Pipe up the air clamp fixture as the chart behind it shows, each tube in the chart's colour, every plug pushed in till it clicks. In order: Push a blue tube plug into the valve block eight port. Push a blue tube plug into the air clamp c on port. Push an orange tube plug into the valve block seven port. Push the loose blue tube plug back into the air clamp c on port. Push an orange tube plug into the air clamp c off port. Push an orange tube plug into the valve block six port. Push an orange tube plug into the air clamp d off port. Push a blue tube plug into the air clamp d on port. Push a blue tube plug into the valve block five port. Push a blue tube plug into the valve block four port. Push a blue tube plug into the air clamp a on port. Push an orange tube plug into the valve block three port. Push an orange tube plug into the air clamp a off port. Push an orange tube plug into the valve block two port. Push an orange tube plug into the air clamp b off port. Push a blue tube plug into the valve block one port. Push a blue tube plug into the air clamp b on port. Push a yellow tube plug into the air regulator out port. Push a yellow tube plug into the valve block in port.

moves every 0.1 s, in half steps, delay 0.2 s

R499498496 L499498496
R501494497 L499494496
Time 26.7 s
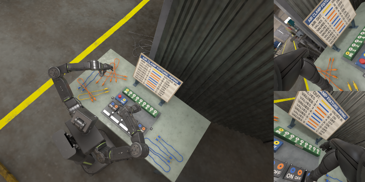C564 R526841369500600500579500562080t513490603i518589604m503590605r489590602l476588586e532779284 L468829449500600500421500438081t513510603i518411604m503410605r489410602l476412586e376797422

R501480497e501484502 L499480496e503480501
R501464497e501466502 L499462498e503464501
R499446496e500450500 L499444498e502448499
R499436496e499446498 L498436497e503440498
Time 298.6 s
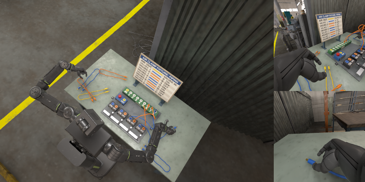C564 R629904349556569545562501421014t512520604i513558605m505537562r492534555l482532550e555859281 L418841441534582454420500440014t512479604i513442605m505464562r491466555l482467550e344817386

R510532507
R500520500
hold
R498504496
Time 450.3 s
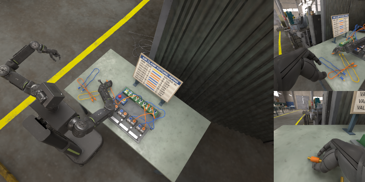C564 R462910468472579554589501545014t513521605i512558606m505537563r492533555l482533550e476844369 L357833476534582454420500440014t513479605i512442605m506463562r492466555l482467550e284806421

R501508499t499503500i500495500
R501508499t500505500i501493500
R501504499t500505500i501493500e495496509
R501502499t500505500i501493500
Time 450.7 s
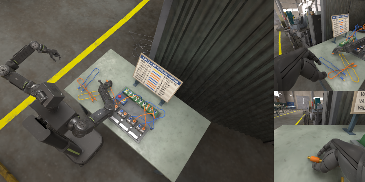C564 R462910468472579554589500545014t513521605i512558606m505537563r492533555l482533550e476845369 L357833476534582454420500440014t513479605i512442605m506463562r492466555l482467550e284806421

R501500499t500505500i501493500
R501496499t499501499i500497499
R501492499t500511496i502487495m500500499r500501499l500500499
Rt502521492i504479490m500500497r500500498l500500498
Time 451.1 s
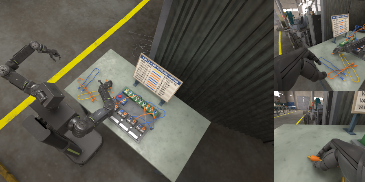C564 R463911468472579554589500546005t513526605i513550607m505537563r492533555l482533550e476844370 L357833476534582454420500440014t513479605i512442605m506463562r492466555l482467550e284806421

Rt502518494i503482493r500500497l501500498
Rt501514496i502486495m500500497l501500498
Rm500500497r500500498l501500498
Rr500500498l500500498
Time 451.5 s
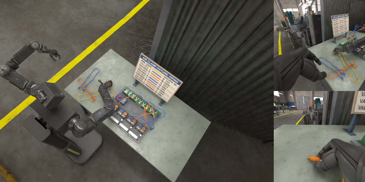C564 R463911469472580554589500546003t513526604i513548605m505537560r492534553l482533548e476844370 L357833477534582454420500440014t513479605i512442605m506463562r492466555l482467550e284806421

Rm500500497r500500498l500500498
R500484497t502519494i504481492r500500498l500500498
R498460496500498500500t502520493i504480491m500500497r500500498
R500424492501496501500r500501498l500501498
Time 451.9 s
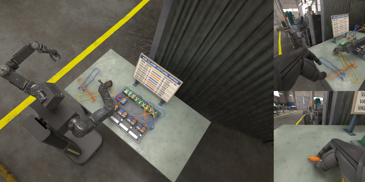C564 R463911469472580554589500546004t513526604i513548606m505537557r492533550l482533546e476844370 L357833476534582454420500440014t513479605i512442605m506463562r492466555l482467550e284806421

R500388489503494500500m500500498e558444489
R500362486503492500500t503524490i505477488m500501498e565426487
R498348484501490499500t503528488i505473486r500501499l500501499e562416487
R498344482501488499500t504531485i507470483e558412486
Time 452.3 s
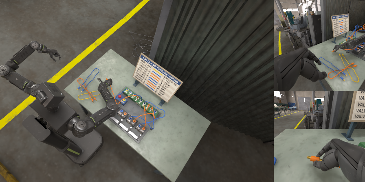C564 R463898468471579554588499547003t513527605i513548606m506537554r492534548l482534544e482839368 L357833476534582454420500440014t513479605i512442605m506463562r492466555l482467550e284806421

R498342482500484497500t504534482i507468480e553408482
R497342480498478496500t506537479i508465476r499501499l500501500e548404482
R497340480497470494500t506538478i509463474e543398478
R497340477497462492500e539394473
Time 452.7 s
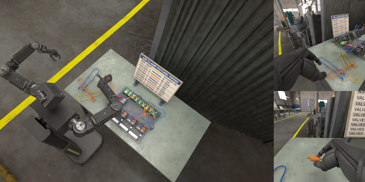C564 R462872465469579553585498553003t512528604i513548606m506538553r492535547l482535543e492825365 L357833476534582454420500440014t513479605i512442605m506463562r492466555l482467550e284806421

R495340476497454489500e533390471
R496342475495448487500e526386467
R495340473495444485500
R494340472497442483500
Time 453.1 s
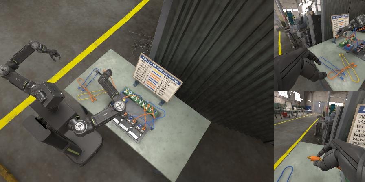C564 R462847462463582544571495570002t512528604i513548606m506538553r491536547l482535543e499808361 L357833476534582454420500440014t513479605i512442605m506463562r492466555l482467550e284806421

R495342468498440482500
R499350458498440482500
R503360442498442479500
R511378419495444476500
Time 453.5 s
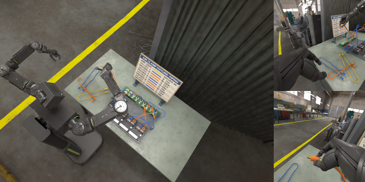C564 R461822457460587529545491589002t512528604i513548606m506538553r491536547l482535543e501792356 L357833476534582454420500440014t513479605i512442605m506463562r492466555l482467550e284806421

R516398396495448473500
R521418376494450469500
R525438361493456466500e520476412
R527452352495458465500e519482402
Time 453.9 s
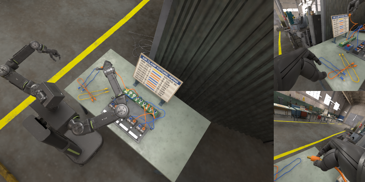C564 R462803444465592516515489598002t512528604i513548606m506538553r491536547l482535543e503783348 L357833477534582454420500440014t513479605i512442605m506463562r492466555l482467550e284806421

R530458349495460465500
R533466346498460465500
R534476345499458466500
R537492345502458469500
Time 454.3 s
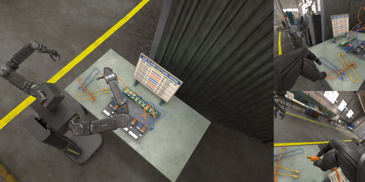C564 R467796423480598509493490599002t512528604i513548606m506538553r491536547l482535543e507780331 L357833476534582454420500440014t513479605i512442605m506463562r492466555l482467550e284806421

R541508346506456473500
R545530350509456476500
R548550356512456481500
R550570366512454484500
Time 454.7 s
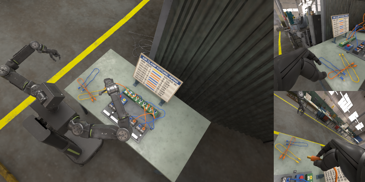C564 R474794396498600509465491593002t512528604i513548606m506538553r491536547l482535543e509785311 L357833476534582454420500440014t513479605i512442605m506463562r492466555l482467550e284806421

R546590378514454485500
R541608401514452483500
R531626427515452478500
R520640458516452474500
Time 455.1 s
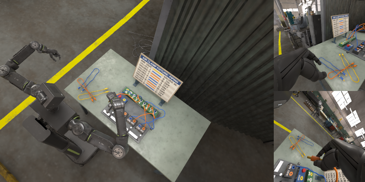C564 R482806375504598518442488580002t512528604i513548606m506538553r491536547l482535543e503796286 L357833476534582454420500440014t513479605i512442605m506463562r492466555l482467550e284806421

R510648487516454471500
R500650508516458468500
R495652523519462468500
R491650530522468468500
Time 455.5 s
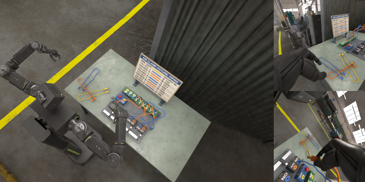C564 R486829369512595529421491561002t512528604i513548606m506538553r491536547l482535543e495801272 L357833476534582454420500440014t513479605i512442605m506463562r492466555l482467550e284806421

R487650534525474471500
R484648537528482474500t507537478
R483648541529490478500
R486644547531500479500e536536558
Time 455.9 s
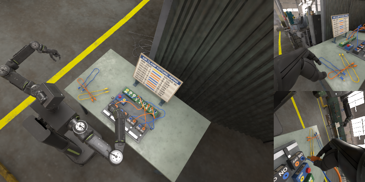C564 R485851374520589541411499546002t512528604i513548606m506538553r491536547l482535543e496803274 L357833476534582454420500440014t513479605i512442605m506463562r492466555l482467550e284806421

R490640554531506482500
R497622561531508485500
R509594566527508489500
R520560566522506494500
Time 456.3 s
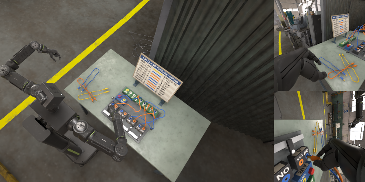C564 R484875383529578555410502545002t513528604i513549606m506538553r491536547l482535543e502809283 L357833476534582454420500440014t513479605i512442605m506463562r492466555l482467550e284806421

R527532559517506497500
R527512545513506498500
hold
Rt504536479i509462473
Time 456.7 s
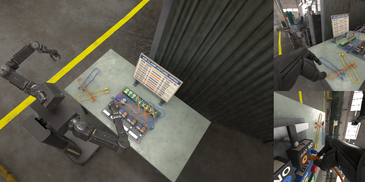C564 R487888394535569564412500548002t514529604i513549606m506538553r491536547l482535543e506817294 L357833476534582454420500440014t513479605i512442605m506463562r492466555l482467550e284806421

R504498501t503530485i508466479r500501500
Rt501523490i505473486m500500499r500501499l500500499
Rt500517494i504479491
R500500500
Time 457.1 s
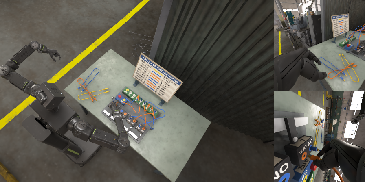C564 R489888397536567565413499549002t515529604i513549606m506538553r491536547l482535543e506819296 L357833476534582454420500440014t513479605i512442605m506463562r492466555l482467550e284806421

hold
hold
R489500503501502499500
R492502500501508493500e472560471
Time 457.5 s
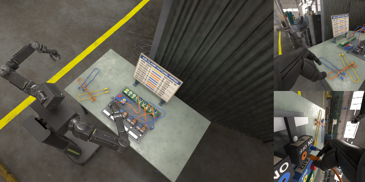C564 R489889397536567565413499550004t515527605i513548606m506538552r491537546l481535542e506819296 L357833476534582454420500440014t513479605i512442605m506463562r492466555l482467550e284806421

R496506496501512490500
R504506493501516487500t500524490i505475487m500500501r500500501l501500501
R503506494502518486500t500526489i505474486
R501506496502518486500t499519493i504480491
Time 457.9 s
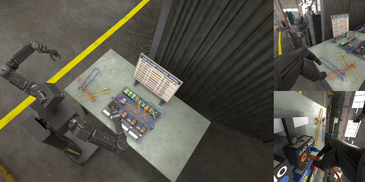C564 R488889397541566563415502553004t515527605i513548606m506538552r491537546l481535542e503826293 L357833476534582454420500440014t513479605i512442605m506463562r492466555l482467550e284806421

R500504497503514489500t500522491i504477489
Rt501524490i505475487
Rt500520493i504480491m500500499
R501498499501502499500
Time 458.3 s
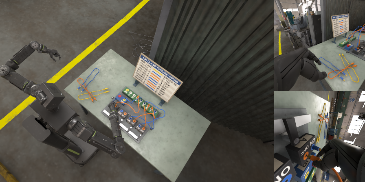C564 R488890397551562560420507560003t514527605i514548606m506538553r491536547l482535543e498834289 L357833476534582454420500440014t513479605i512442605m506463562r492466555l482467550e284806421

Rt499519493
hold
hold
hold
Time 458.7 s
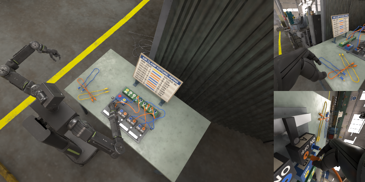C564 R488890397552562559421507561004t514527605i513548606m506538552r491536547l482535543e497835289 L357833476534582454420500440014t513479605i512442605m506463562r492466555l482467550e284806421

hold
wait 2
R499502499
R497504500
R497506500
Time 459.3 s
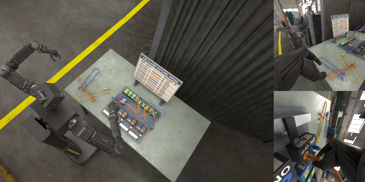C564 R488890397552561559421507561004t513527605i513548606m506538552r491536547l482535543e497835289 L357833476534582454420500440014t513479605i512442605m506463562r492466555l482467550e284806421

R499506499
R500506497
R500506497
R500506497
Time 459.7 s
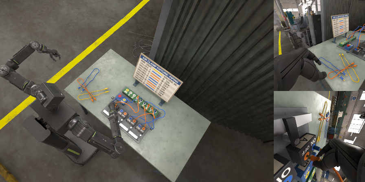C564 R488891397552561560421507561004t513527605i513548606m506538552r491536547l482535543e497836289 L357833476534582454420500440014t513479605i512442605m506463562r492466555l482467550e284806421

R499508499
hold
hold
hold
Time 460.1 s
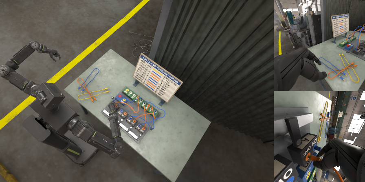C564 R488892397552561560421507561004t513527605i513548606m506538552r491536547l482535543e496837289 L357833476534582454420500440014t513479605i512442605m506463562r492466555l482467550e284806421

hold
R503500494506500508500t501518494i504481492m500500501
R505502491512500517500t501520492i504479490
R505508491513500515500t502522491i505477488
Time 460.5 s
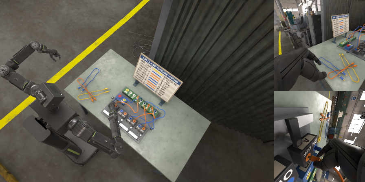C564 R488893397552561560421507561004t512527604i513548606m506538552r491536547l482535543e496837289 L357833476534582454420500440014t513479605i512442605m506463562r492466555l482467550e284806421

R503514491t502525490i505475487
R501518493t503527489i506473486
R503522494t504528487i506471483
R501524496t504529487i506470483
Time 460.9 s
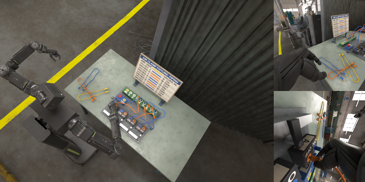C564 R488894397547561563421498561003t511527604i513548606m506538553r491536547l482535543e496836288 L357833476534582454420500440014t513479605i512442605m506463562r492466555l482467550e284806421

R501524496i506470483
R504522496t506528487
R504518496
Rt510527488i506471484
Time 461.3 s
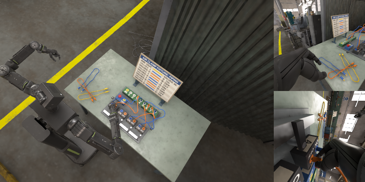C564 R488895396547561564421497561002t507528604i513548606m506538553r491536547l482535543e495838288 L357833476534582454420500440014t513479605i512442605m506463562r492466555l482467550e284806421

Rt509528487
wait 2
R507506496
R508498494
R508500494
R507506496497500500500t508527488
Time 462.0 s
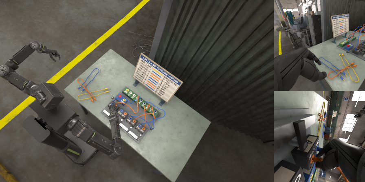C564 R488896396547561564421497561002t506529603i513549606m506538553r491536547l482535543e495838288 L357833476534582454420500440014t513479605i512442605m506463562r492466555l482467550e284806421

R507512496
R507518496
R507520496
R507520496
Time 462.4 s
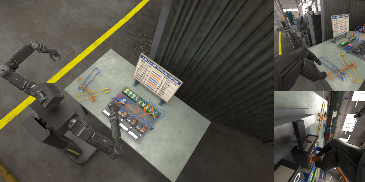C564 R488895396547561564421497561002t507529604i513549606m506538553r491536547l482535543e496837288 L357833476534582454420500440014t513479605i512442605m506463562r492466555l482467550e284806421

R507518496
hold
hold
R504500498
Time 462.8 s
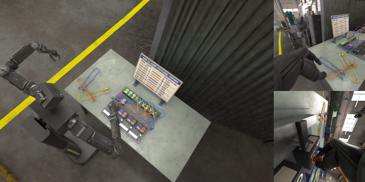C564 R488897396547561564421497561002t507529603i513549606m506538553r491536547l482535543e495838288 L357833476534582454420500440014t513479605i512442605m506463562r492466555l482467550e284806421

R503492500
R501492499
R503494497
hold
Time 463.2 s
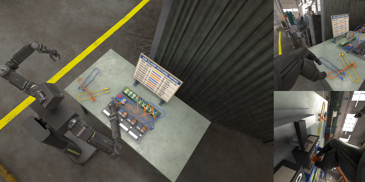C564 R488896396547562563421497561002t508529604i513549606m506538553r491536547l482535543e496837288 L357833476534582454420500440014t513479605i512442605m506463562r492466555l482467550e284806421

Rt504527488
hold
hold
R501498499t502514495i503484494
R500498497t501500500i500499500
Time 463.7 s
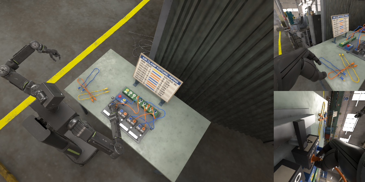C564 R489896396547562563421497561003t509528604i514549606m506538553r491536547l482535543e496837288 L357833477534582454420500440014t513479605i512442605m506463562r492466555l482467550e284806421

R497494492t500499500i499501500
R493488485t499498500i498501500
R485478478i499501499
R478464468t500498500i500501499
R469432451497502503500t501493500i499508499m500498503r500498502l500498502
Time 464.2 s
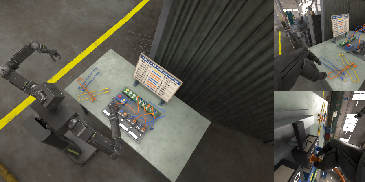C564 R488895395547562563421498561006t509526604i514552607m506538553r491536547l482535543e496837287 L357833476534582454420500440014t513479605i512442605m506463562r492466555l482467550e284806421

R466404437490504507500t502495500m500499503r500499503l500499502
R483412434475508520500t502497500i499505500m500499506r500498505l500498505
R508440439460514534500t502499500i500501500m500500505r500500504l500500503
R534468447449520545500m500500505r500500502l500500502
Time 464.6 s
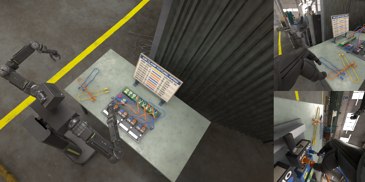C564 R483883387546565560422498563014t511521604i513558605m506537556r491535549l482534545e495829280 L357833476534582454420500440014t513479605i512442605m506463562r492466555l482467550e284806421

R548478452446526551500m500500503r500500502l500500501
R551466455448530555500l500500501
R551444458452534556500r500500502l500500501
R553412459458538556500l501500501
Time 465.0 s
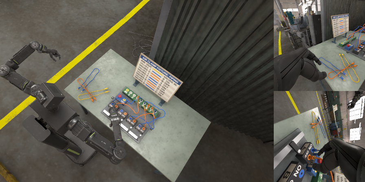C564 R488878378533588534431498572014t512521604i513559605m506536561r492534553l481533548e499813279 L357833476534582454420500440014t513479605i512442605m506463562r492466555l482467550e284806421

R553386459463544556500m499500501r500500501
R553368459468548557500
R554358458470550557500r500499501l500500501
R557352457475552559500
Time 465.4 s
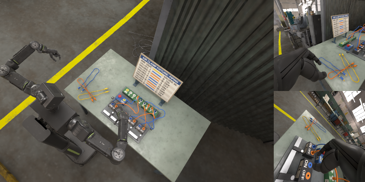C564 R495867371511599509446498584014t512521604i513558605m505536562r492535555l482533549e499805278 L357833476534582454420500440014t513479605i512442605m506463562r492466555l482467550e284806421

R557350455479552560500l500499501
R557350455486552561500e484458485
R557352452490552563500
R557354452493552562500
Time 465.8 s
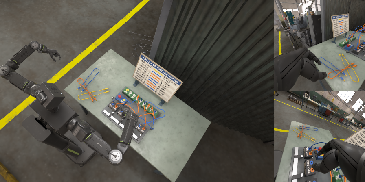C564 R504841363475597495477499597014t512521604i513558605m505536562r492534556l482533550e496797274 L357833476534582454420500440014t513479605i512442605m506463562r492466555l482467550e284806421

R557354449499554562500
R558354445503556558500
R559362440506558549500
R551400446503550523500
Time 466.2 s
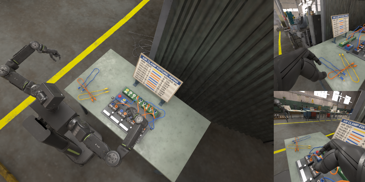C564 R511820357446584503504499600014t512521604i513558605m505536562r492534556l482532550e493790272 L357833476534582454420500440014t513479605i512442605m506463562r492466555l482467550e284806421

R540446455497540494500
R526484470491526478500
R515502481491516475500
R507506490492508482500
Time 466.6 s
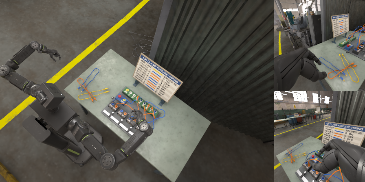C564 R520801348438575523534500594014t512521604i513558605m505536562r492534556l482532550e488783268 L357833476534582454420500440014t513479605i512442605m506463562r492466555l482467550e284806421

hold
R501502496
hold
hold
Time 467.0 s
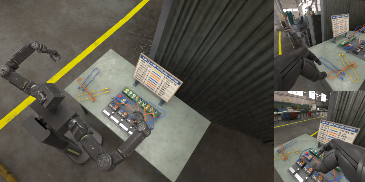C564 R522802347447582522539500592014t512521604i513558605m505536562r492534556l482532550e484779266 L357833476534582454420500440014t513479605i512442605m506463562r492466555l482467550e284806421

hold
hold
hold
R497500497
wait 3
B501500500
B507498500
B519495500
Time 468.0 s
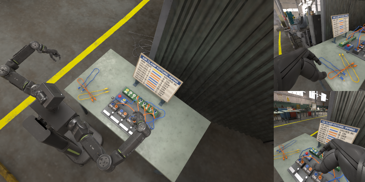C564 R522802346447582522539500592014t512521604i513558605m505536562r492534556l482532550e484779265 L357833476534582454420500440014t513479605i512442605m506463562r492466555l482467550e284806421

B532492500
B543489500
B549487500
R509504505 B551486500
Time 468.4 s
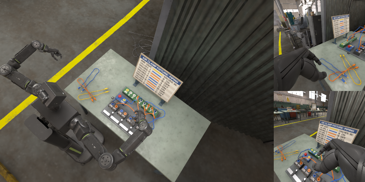C564 R526802350448582523539499592014t512521604i513558605m505536562r492534556l482532550e490779270 L362832480535582454420500440014t513479605i512442605m506463562r492466555l482467550e290806426

B549487500
B542489500
B532492500
B519495500
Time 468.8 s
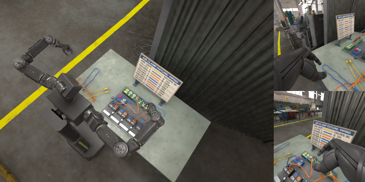C564 R547803365447582522539501592014t512521604i513558605m505536562r492534556l482532550e508779283 L382833495534582454420499440014t513479605i512442605m506463562r492466555l482467550e308806439

hold
hold
hold
hold
